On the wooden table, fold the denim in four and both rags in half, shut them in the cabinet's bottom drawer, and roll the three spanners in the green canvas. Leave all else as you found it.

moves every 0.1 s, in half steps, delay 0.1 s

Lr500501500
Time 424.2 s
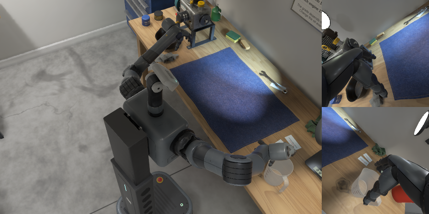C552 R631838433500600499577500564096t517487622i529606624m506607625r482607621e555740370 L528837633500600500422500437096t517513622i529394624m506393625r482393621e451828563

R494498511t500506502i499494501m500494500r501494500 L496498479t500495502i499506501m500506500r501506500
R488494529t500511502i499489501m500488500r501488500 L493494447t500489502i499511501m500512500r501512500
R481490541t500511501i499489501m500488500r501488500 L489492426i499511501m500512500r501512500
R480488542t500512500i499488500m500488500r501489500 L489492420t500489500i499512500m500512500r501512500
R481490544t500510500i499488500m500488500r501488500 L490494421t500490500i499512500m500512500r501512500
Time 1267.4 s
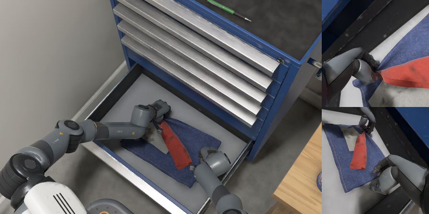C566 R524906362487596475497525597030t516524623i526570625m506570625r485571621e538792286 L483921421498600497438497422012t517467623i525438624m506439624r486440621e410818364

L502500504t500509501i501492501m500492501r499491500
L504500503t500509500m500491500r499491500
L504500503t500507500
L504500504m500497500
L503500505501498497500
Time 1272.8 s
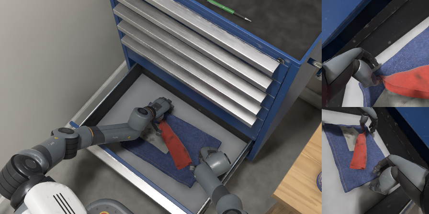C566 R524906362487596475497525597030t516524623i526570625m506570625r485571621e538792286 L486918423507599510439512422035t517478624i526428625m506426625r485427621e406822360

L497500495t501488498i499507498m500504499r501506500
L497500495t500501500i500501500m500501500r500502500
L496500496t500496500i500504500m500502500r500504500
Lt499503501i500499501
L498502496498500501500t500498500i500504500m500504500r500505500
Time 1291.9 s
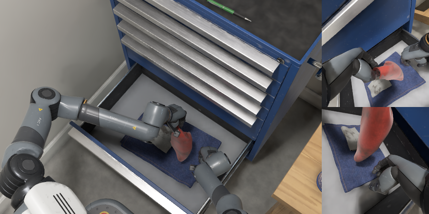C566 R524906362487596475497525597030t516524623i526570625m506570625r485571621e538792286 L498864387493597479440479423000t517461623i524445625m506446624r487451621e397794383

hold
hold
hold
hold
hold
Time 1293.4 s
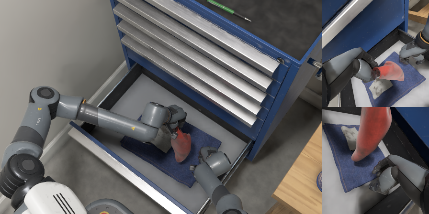C566 R524906362487596475497525597030t516524623i526570625m506570625r485571621e538792286 L498863386491598482433480429000t517461623i524445625m506446624r487451621e396793383

L496496493503520501500
L496496493503520501500
L497498495504518500500e496486506
L497498495504518500500
L497496495504518500500
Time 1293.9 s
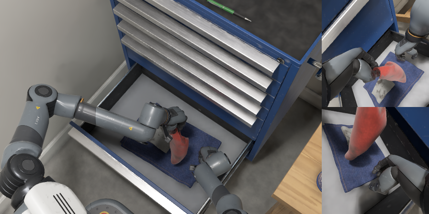C566 R524906362487596475497525597030t516524623i526570625m506570625r485571621e538792286 L497863385488598488421483441000t517460623i524444625m506446624r487451621e395791384

L498496492503520501500
L498498492503520501500
L497498495504518500500
L497498495504518500500
L497496495504520500500
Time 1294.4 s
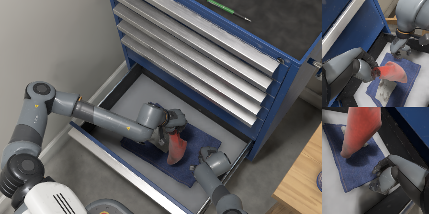C566 R524906362487596475497525597030t516524623i526570625m506570625r485571621e538792286 L496862383486599495411485457000t517460623i524444625m506446624r487451621e393788385

L496496493504520500500
L498496492504518500500
L499496494503518501500
L497498495503518501500
L496498493504520500500
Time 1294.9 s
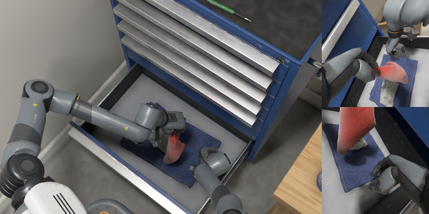C566 R524906362487596475497525597030t516524623i526570625m506570625r485571621e538792286 L496861382485599501405486471000t517460623i524444625m506446624r487451621e393787386

L496500493504520500500
L496500493504520498500r500501500
L498500492504518498500
L499500494504518498500
L497500495503520496500
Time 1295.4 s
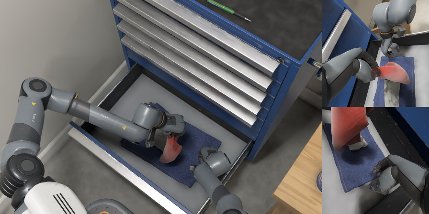C566 R524906362487596475497525597030t516524623i526570625m506570625r485571621e538792286 L495861380487599507401488489000t517460623i524444625m506446624r487451621e391785387

L496500493503520496500
L496502493504520498500
L498502492504520498500
L499500494504520498500
L496500493504518498500e500484504
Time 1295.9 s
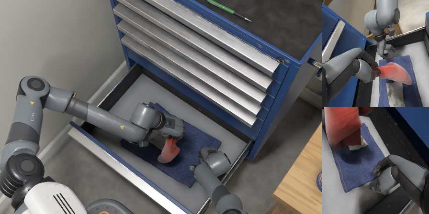C566 R524906362487596475497525597030t516524623i526570625m506570625r485571621e538792286 L495861379491599513401490507000t517460623i524444625m506446624r487452621e390783387

L496500493503520496500
L497500495503520496500
L496502493502520499500
L499502494504518498500
L497502495504518498500
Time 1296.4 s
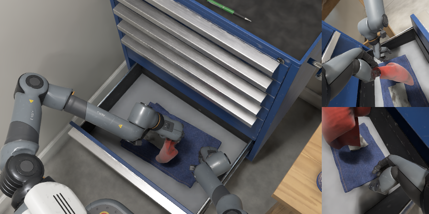C566 R524906362487596475497525597030t516524623i526570625m506570625r485571621e538792286 L494862377497598517404492527000t517460623i524444625m506446624r487452621e390779388

L496502493504520498500
L496500493503520496500
L497500495503520496500
L497500495504520498500
L497500495504518498500
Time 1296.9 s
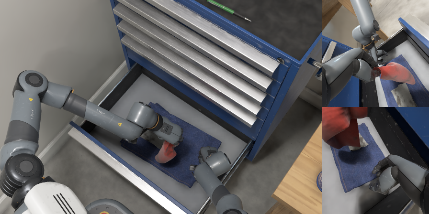C566 R524906362487596475497525597030t516524623i526570625m506570625r485571621e538792286 L493862375503598521410493544000t517460623i524444625m506446624r487452621e391776389

L497500495502510499500
hold
hold
hold
hold
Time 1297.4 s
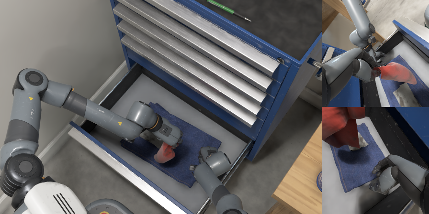C566 R524906362487596475497525597030t516524623i526570625m506570625r485571621e538792286 L493862375505597522413493550000t517460623i524444625m506446624r487452621e391775389

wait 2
L502500499e490524494
Le479552486
Le474564479
Le475564477
Le479570470
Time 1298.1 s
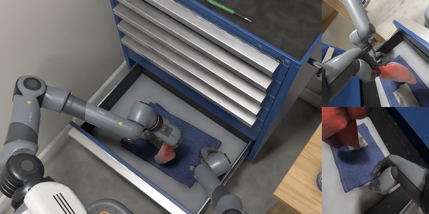C566 R524906362487596475497525597030t516524623i526570625m506570625r485571621e538792286 L493862374505598522413493550000t517460623i524444625m506446624r487452621e387784386

Le482574464
L498500501e487574460
Le491574455
Le497576448
Le503576443
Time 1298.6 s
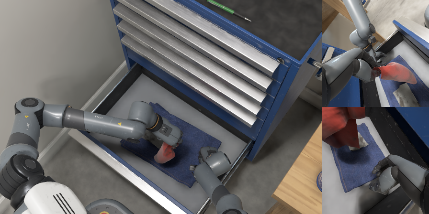C566 R524906362487596475497525597030t516524623i526570625m506570625r485571621e538792286 L493862375505598521413494550000t517460623i524444625m506446624r487452621e383803376

Le511572437
Le517570431
L500500500e524562430
Le517540454
hold
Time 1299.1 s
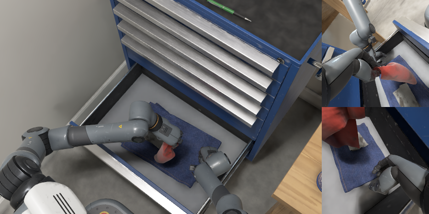C566 R524906362487596475497525597030t516524623i526570625m506570625r485571621e538792286 L493862375505598521413494550000t517460623i524444625m506446624r487452621e386824357

L500500500
L500500500
hold
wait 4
Re502520481
Re501538466
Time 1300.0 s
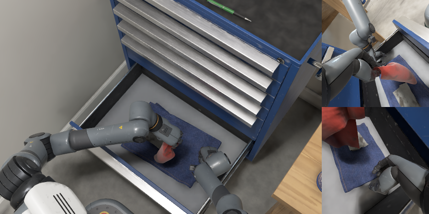C566 R524906362487596475497525597030t516524623i526570625m506570625r485571621e538793285 L493862375505597522413494550000t517460623i524444625m506446624r487452621e386824357

R501500497e497544462
R499500498e491544464
Re487546469
Re483546470
Re480544472
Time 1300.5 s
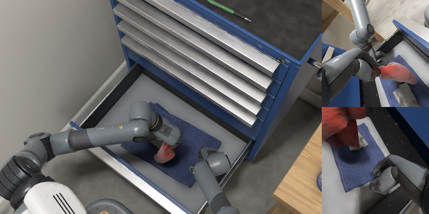C566 R524906362487596475497525597030t516524623i526570625m506570625r485571621e535805275 L493862375505597522413494550000t517460623i524444625m506446624r487452621e386824357

Re474544475
R499500498501500502500e471544478
R497502499e467542483
Re475530490
hold
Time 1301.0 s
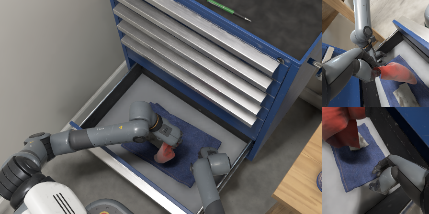C566 R524906362487596476497524597030t516524623i526570625m506570625r485571621e529815270 L493862375505597522413494550000t517460623i524444625m506446624r487452621e386824357

hold
hold
R497486499500504504500t500495500i500505500m500505500r500504500 L495486507505500497500
R496472497503506510500r500505500 L488472512512498492500
R495468498504508512500 L486466516514496488500
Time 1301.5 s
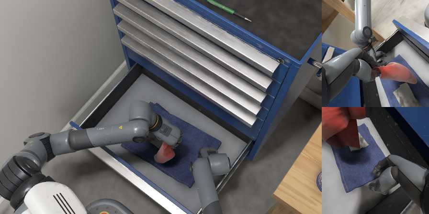C566 R524904362484596476499524597034t516522623i526572625m506572625r485572621e529816268 L492860376507597524413494549000t517460623i524444625m506446624r487452621e384824357

R493470499504508512500 L487468518515496490500
R495470498502508513500 L488470517515496490500
R495468498503508514500 L487470515515496490500
R495468498504508512500 L486468516513496491500
R495470498504508512500 L487468515513498489500
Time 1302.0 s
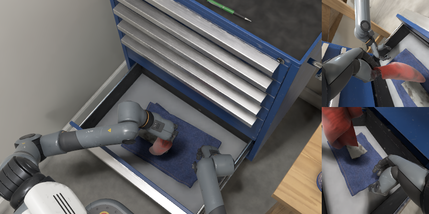C566 R522897361473594480503521598039t516519623i526575625m506575625r485576621e531815264 L489852380514592537411496545000t517460623i524444625m506446624r487452621e378823355

R495470498504510512500 L488470517514498488500
R495470498504510512500 L487470518515496490500
R492470497504508513500 L487468515515496490500e481504485
R495472498504508513500t500498500i500502500m500502500r500501500 L487470515515496490500
R494474501504508513500t500492500i501507500m500507500r499507500 L488474517513496491500
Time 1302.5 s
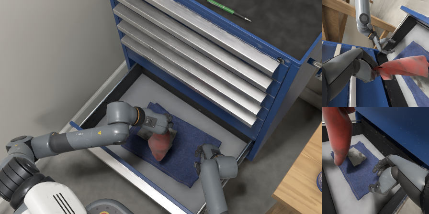C566 R520888361461591487509518598039t516519623i526575625m506575625r485576621e533815258 L486843385522584549409499542000t517460623i524444625m506446624r487452621e372823353

R494476505505508515500i501507500m500507500 L490478516513496494500
R494478505507508514500 L492482515512496496500
R496478506507508514500 L492482515512494496500
R495478507508508516500 L492480515513494496500
R493478508508508516500 L492480515513496496500
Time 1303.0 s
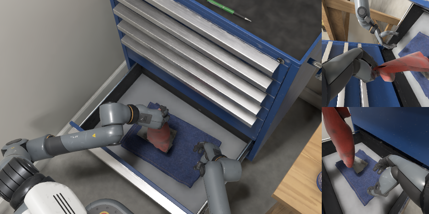C566 R518881363447585496515513598054t516511623i527582625m506582625r484582621e533816254 L483837391524576561407499538000t517460623i524444625m506446624r487452621e368823350

R494480505507508514500 L492482515513496496500
R494478505509508513500 L492482515513496496500
R494478505510508515500 L492482515513496496500
R494478505508508516500 L492482515512494496500
R493478508507510514500 L492480515512494496500
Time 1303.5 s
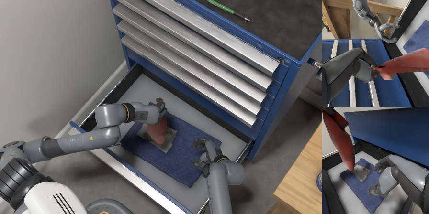C566 R516875365437578506520509598054t516511623i527582625m506582625r484582621e532817251 L481832395524568570406499534000t517460623i524444625m506446624r487452621e367823349

R493478508507510514500 L492480515513496496500
R492480506508508516500 L491482518513496496500
R494478505508508516500 L491482518513496494500
R494480505507508514500 L492482515513496494500
R494482505507508514500 L493482512512496496500
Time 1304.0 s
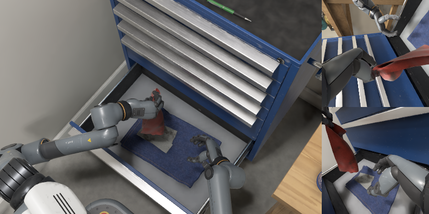C566 R514868367427566518528505596054t516511623i527582625m506582625r484582621e530819248 L479826400524557579404500530000t517460623i524444625m506446624r487452621e365823346

R496488504 L495490509508496498500
hold
hold
hold
hold
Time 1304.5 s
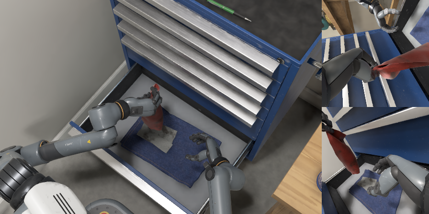C566 R513866368424562522531504595054t516511623i527582625m506582625r484582621e530820248 L478824402523553582404499528000t517460622i524444625m506446624r487452621e365824345

hold
L502500499
hold
hold
hold
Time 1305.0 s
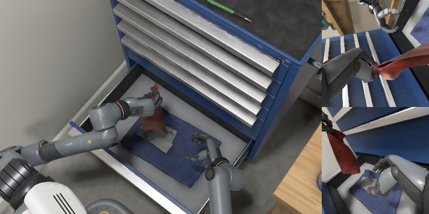C566 R513866368424562522531504595054t516511623i527582625m506582625r484582621e530820248 L478824402523553582404499528000t517460622i524444625m506446624r487452621e365824345

hold
hold
hold
hold
hold
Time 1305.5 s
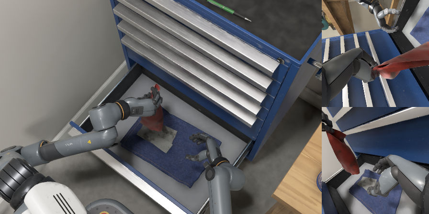C566 R513866368425562522531504595054t516511623i527582625m506582625r484582621e530820248 L478824402523553582404499528000t517460622i524444625m506446624r487452621e365824345

hold
hold
hold
hold
hold
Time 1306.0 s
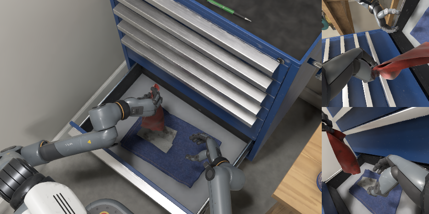C566 R513866368425562522531504595054t516511623i527582625m506582625r484582621e530820248 L478824402523553582404499528000t517460622i524444625m506446624r487452621e365824345

hold
hold
hold
hold
R505496493497498495500t500505500i500497500m500496500r500497500 L506504490500504500500
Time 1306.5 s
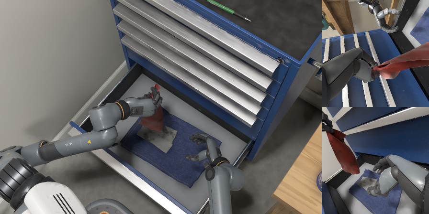C566 R513866368424562522531504595054t516511623i527582625m506582625r484582621e530820248 L478824402523553582404499528000t517460622i524444625m506446624r487452621e365824345

R513494487494494487500t500511500i499491500m500491500r501491500 L510510479498506501500
R517494485491492487500t500508500 L513512476497506499500
R516494483491492487500t501510499i500495499m500498499 L513514476497506499500
R514494484493492486500t501500500i500498500m500498500 L513514476498508501500
R514496484491492487500t500502500i500496500m500496500r500496500 L513512476498508501500
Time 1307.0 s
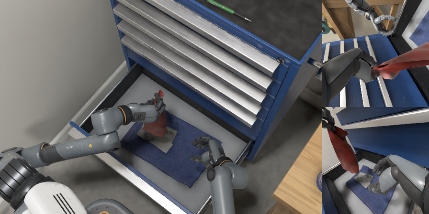C566 R517865363432572512525507597036t517522623i526574624m506575624r485574621e534816246 L482827395528554579406500534000t517460622i524444625m506446624r487452621e365824344

R517496485491492487500t500503500i500497500m500498500 L513512476498506501500
R517494485491492487500t501520495i499488497m500494498 L512514474500506500500
R516494483491492487500t500500501i500499500m500499500 L513514476499506498500
R514494484493490486500t501508498i499494499m500495499 L513512476497508499500
R514494484493490486500t499491502i500505501m500500501 L513512476498508501500
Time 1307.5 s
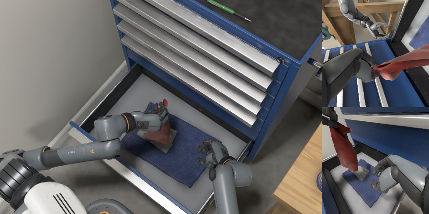C566 R522864359441581501519512597023t517529623i525567624m506570624r485570621e538811246 L485831389533555577408500539000t517460622i524444625m506446624r487452621e365825343

R514496484490492485500 L513512476498506501500
R514496484490492485500 L513514476498506501500
R515494486493492486500t500501501i500499501m500498501r500496500 L513512476498506501500
R512496488494490487500t500504500i500497500m500496500r500495500 L514514473498508501500e506508490
R508500489493490486500i500496500 L515516472500508500500e507508488
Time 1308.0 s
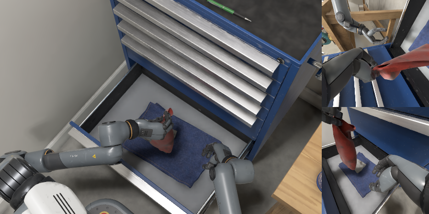C566 R526863354453588491513517598025t517526624i525568625m506568625r486567621e541807246 L489835382537557574411500545000t517460622i524444625m506446624r487452621e367827342

R508500489495490485500t500503499i500498499m500498499 L516518470499508498500
R508498489495488485500t501509498i500496499m500498499 L516518470498508501500
R505500488495488485500t501500500i500501500m500499500 L516518470498508501500
R506498490495490485500t501505499i500497500m500498500 L516518470498508501500
R508498489495490485500t501509497i500494499m500496499 L516518470498508501500
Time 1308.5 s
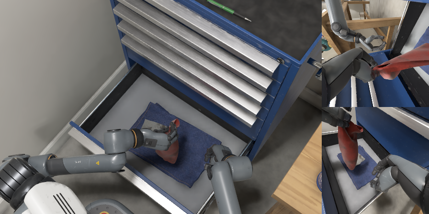C566 R528864351465592483506521598017t517532622i525565624m506565624r486565621e543805247 L493839374542557571414500551000t516460622i524444625m506446624r487452621e368828340

R507500488496488487500t499498500i500501500m500501500 L516518470498508501500
R505500488494488487500t499494502i500502501m500501501 L516518470498508501500
R506498490493490486500 L516518470498508501500
R508498489495490485500 L516518470498508501500
R508500489496490487500 L515516472498508501500
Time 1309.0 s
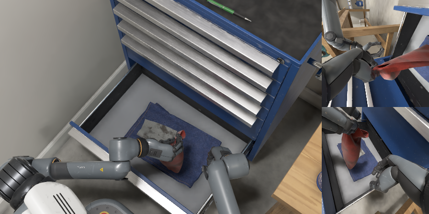C566 R530863348480595475500526597019t517529624i525565625m506565625r486565621e544802248 L498844366546559567418500557000t516459622i524444625m506446624r487452621e371829339

R504500494496492493500 L509510482
R501500497498496496500
hold
hold
hold
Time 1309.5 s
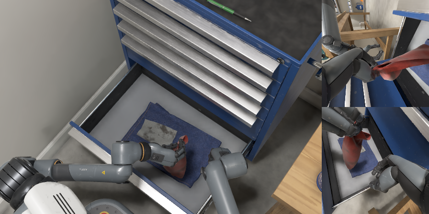C566 R532863347487595472496528596020t517528624i525565625m506565625r486565621e545801248 L500846362548559565419500559000t516459622i524444625m506446624r487452621e372830339

hold
hold
hold
R498506501 L500506500
R498518501e503514501 L500520500e500520496
